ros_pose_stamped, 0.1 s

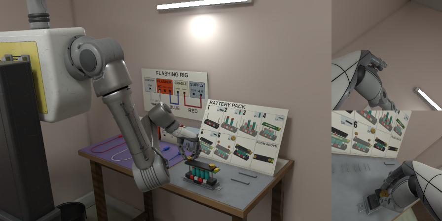R 480 -277 106, 0 -1 -100, 60 -80 0, 15, tips 16 35 134, 26 66 135, 7 66 135, -11 46 60. L 514 352 608, 81 -56 17, -47 -80 -36, 104, tips 9 10 133, 25 -112 135, 7 -113 135, -11 -113 131. Base. Camera -581 -920 662, 79 56 -27, 56 -82 -6
right_pose: {position: {x: 0.4802, y: -0.2767, z: 0.1056}, orientation: {x: 0.948, y: 0.318, z: -0.003, w: 0.003}}
right_gripper: {position: 0.0147}
right_thumb: {thumb_x: 0.0160, thumb_y: 0.0350, thumb_z: 0.1338}
right_index: {index_x: 0.0264, index_y: 0.0657, index_z: 0.1348}
right_middle: {middle_x: 0.0072, middle_y: 0.0660, middle_z: 0.1352}
right_ring: {ring_x: -0.0108, ring_y: 0.0465, ring_z: 0.0604}
left_pose: {position: {x: 0.5142, y: 0.3516, z: 0.6079}, orientation: {x: 0.568, y: -0.303, z: 0.761, w: 0.086}}
left_gripper: {position: 0.1037}
left_thumb: {thumb_x: 0.0088, thumb_y: 0.0099, thumb_z: 0.1331}
left_index: {index_x: 0.0249, index_y: -0.1125, index_z: 0.1348}
left_middle: {middle_x: 0.0065, middle_y: -0.1125, middle_z: 0.1353}
left_ring: {ring_x: -0.0114, ring_y: -0.1132, ring_z: 0.1313}
base: {forward: 0.0000, left: 0.0000, turn_left: 0.000}

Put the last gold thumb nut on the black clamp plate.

right_pose: {position: {x: 0.4801, y: -0.2760, z: 0.1060}, orientation: {x: 0.944, y: 0.329, z: -0.004, w: 0.003}}
right_gripper: {position: 0.0158}
right_thumb: {thumb_x: 0.0161, thumb_y: 0.0344, thumb_z: 0.1338}
right_index: {index_x: 0.0260, index_y: 0.0662, index_z: 0.1350}
right_middle: {middle_x: 0.0072, middle_y: 0.0663, middle_z: 0.1353}
left_pose: {position: {x: 0.5143, y: 0.3516, z: 0.6078}, orientation: {x: 0.567, y: -0.303, z: 0.761, w: 0.085}}
